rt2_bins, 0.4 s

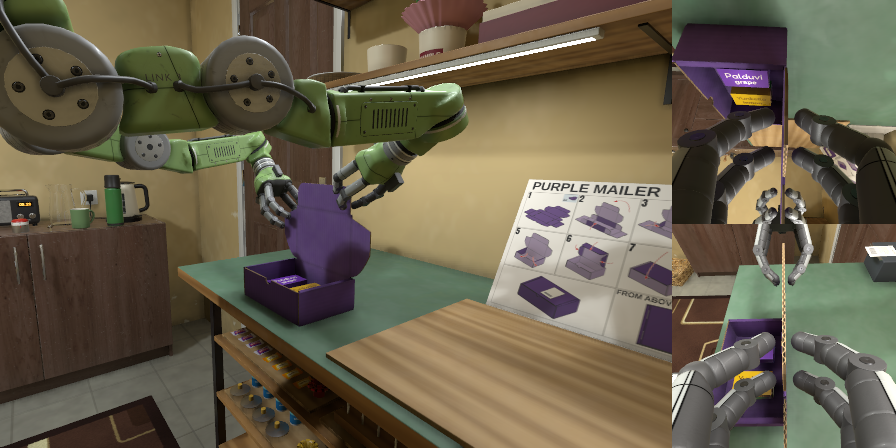R 619 -82 1071, -1 82 -57, 100 1 -1, 12, tips 19 -14 147, 18 14 147, -18 15 147, -18 -15 147. L 618 130 1002, 0 -71 -71, 100 1 -1, 15, tips 19 16 146, 18 -15 146, -18 -15 147, -18 15 147. Base. Camera 115 -653 1136, 63 76 -16, 77 -64 1

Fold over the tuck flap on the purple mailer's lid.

0 128 131 126 128 128 128 255 128 133 128 128 123 128 128 123 128 128 133 128 128 125 124 129 127 128 252 128 124 128 128 132 128 128 133 128 128 123 128 128 128 128
